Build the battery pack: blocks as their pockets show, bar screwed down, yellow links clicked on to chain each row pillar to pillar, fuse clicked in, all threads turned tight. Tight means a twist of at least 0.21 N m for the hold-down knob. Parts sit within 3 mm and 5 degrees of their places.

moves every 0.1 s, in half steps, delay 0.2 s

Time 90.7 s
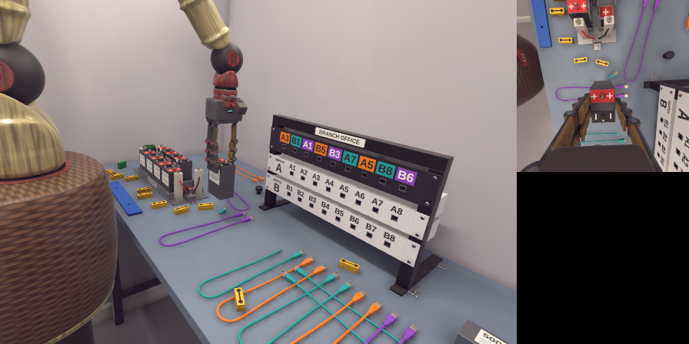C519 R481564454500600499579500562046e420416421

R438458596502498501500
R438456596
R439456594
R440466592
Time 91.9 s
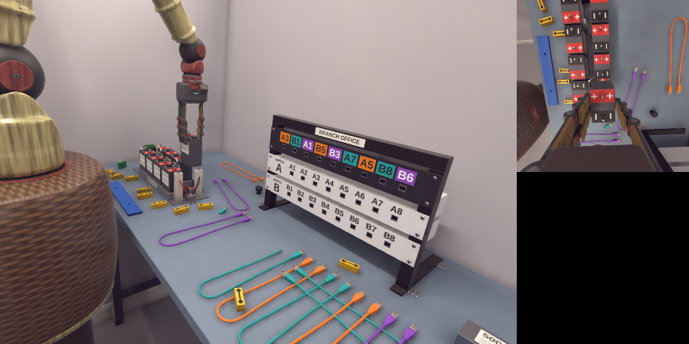C519 R451561501500600499578500563046e409417440

R499540497
R501518498
R500504496
hold
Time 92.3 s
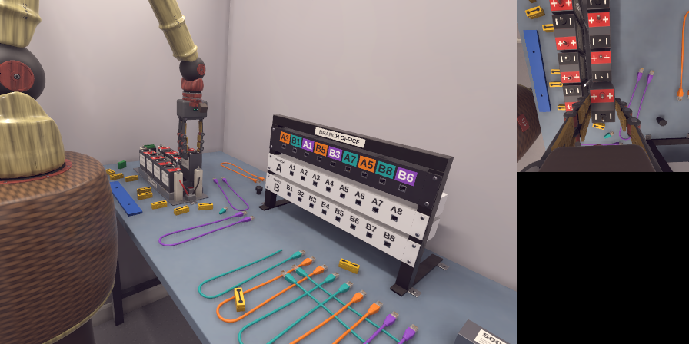C519 R451574501500600500578500563046e413423446

hold
hold
hold
hold
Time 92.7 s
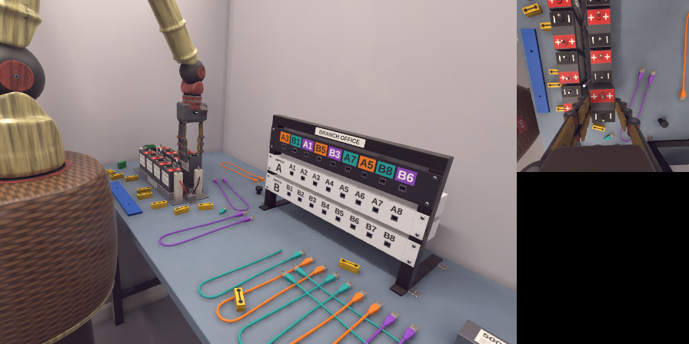C519 R451575501500600500578500563046e413424447

R500492496
R501492494
hold
Re508500514
hold
R501494498
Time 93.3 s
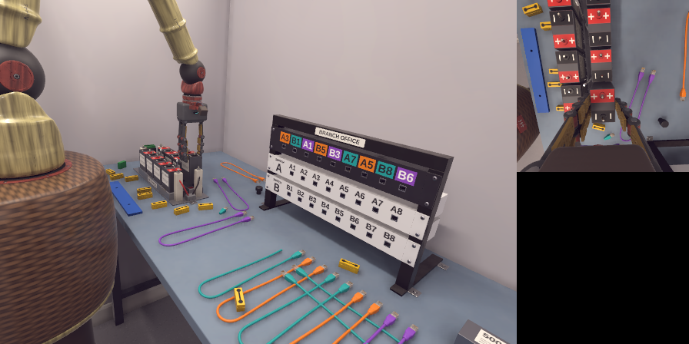C519 R451575501500600500578500563046e414424447

R501500498
R499510497501498498500
R499518497
R498522499
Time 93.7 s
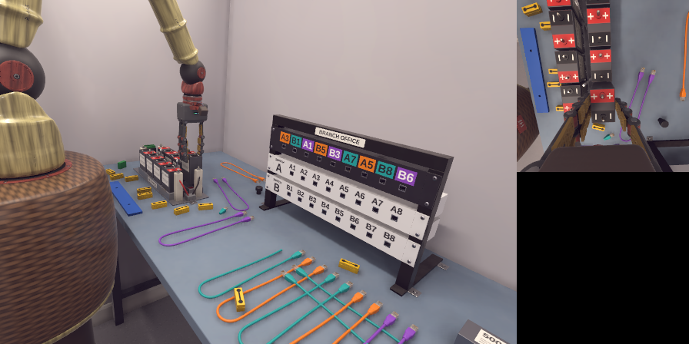C519 R451576501500600500578500563046e414423447

R501524498
R501524498
R502522497
R499514497
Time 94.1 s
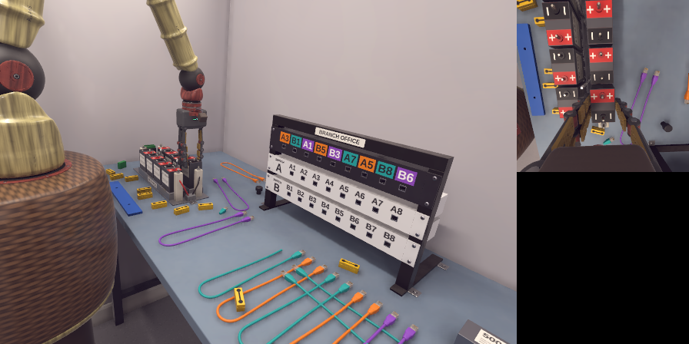C519 R451581501501600500577500563046e416426450

R499504497
hold
hold
R499500497500500500510
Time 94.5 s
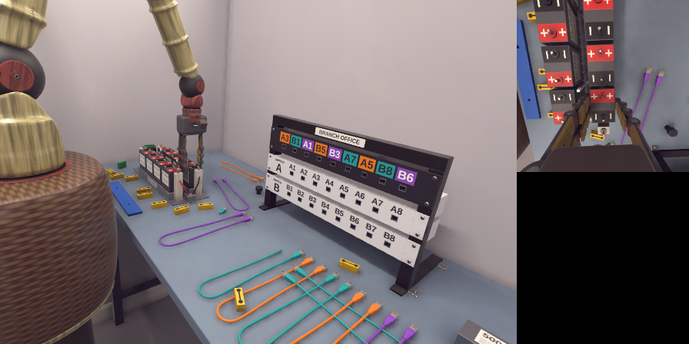C519 R451586501501600500577499563046e417429453

R499500497500500500509
hold
hold
R500498496
hold
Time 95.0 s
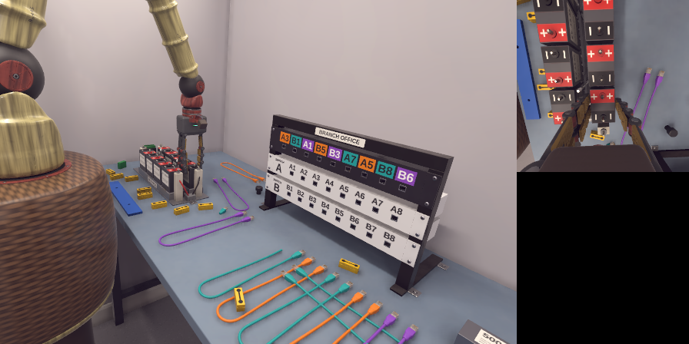C519 R451586501501600500577500563052e417429453

R500492496
R499482497
R499466497
R497448496
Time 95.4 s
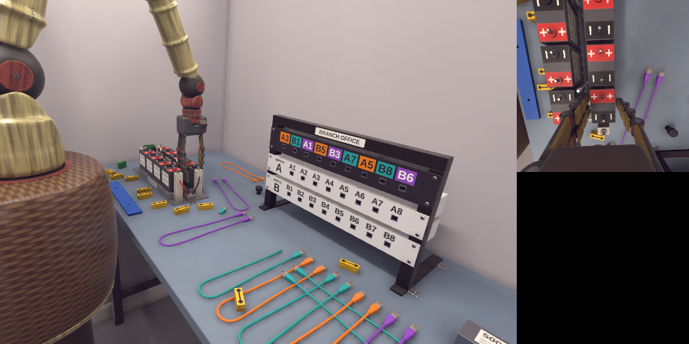C519 R451586501501600500577500563056e417429453

R482436492500500500503
R453434485
R426452477
R406480471
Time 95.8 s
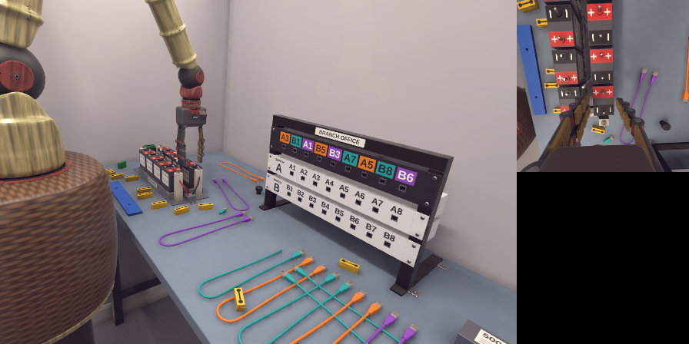C519 R450577501501600500577499563056e413424448

R398504469499502502500
R396512470
R396512470
R394510469
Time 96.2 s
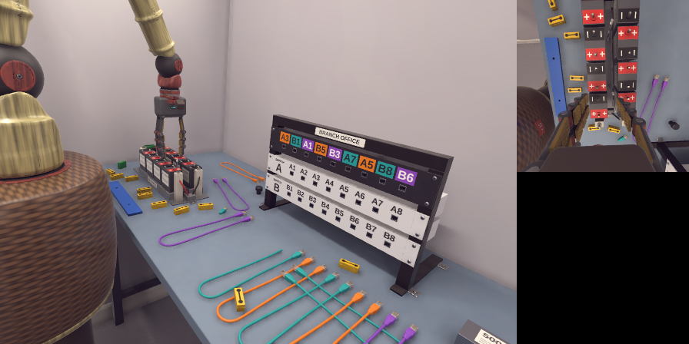C519 R432572496501600500578499563059e403418441

R396516470
R398526469
R410544473
R426564477500502504500
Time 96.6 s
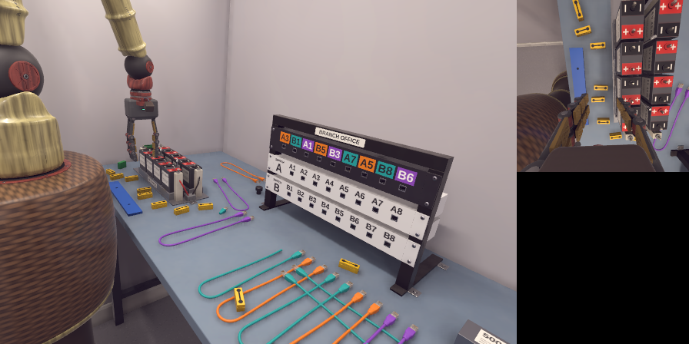C519 R411575490502600500578499563059e393416438

R447574484
R469572490
R486556492
R496536495
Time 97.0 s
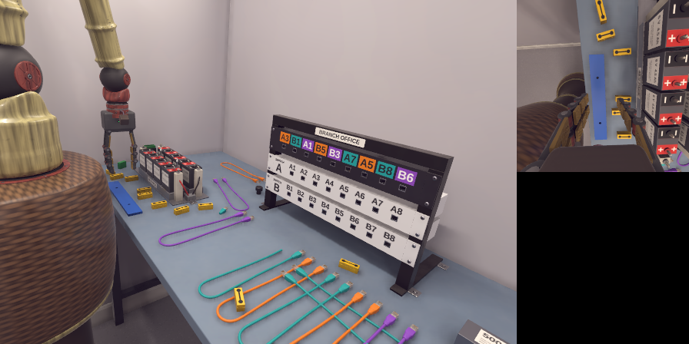C519 R395587486501600500579500562059e388421446

R498518495
R500508496
R499502497
hold
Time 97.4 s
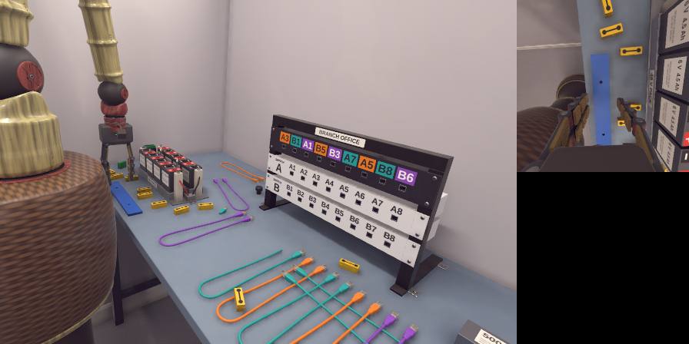C519 R393596486500600500579500562059e389427453

hold
hold
R500506496
R500518496
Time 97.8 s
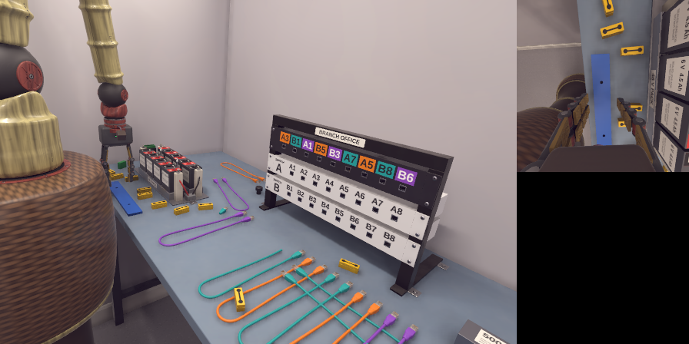C519 R393596486500600500579500562059e389427454

R499532497
R498538499501500498500
R497532496
R497522496
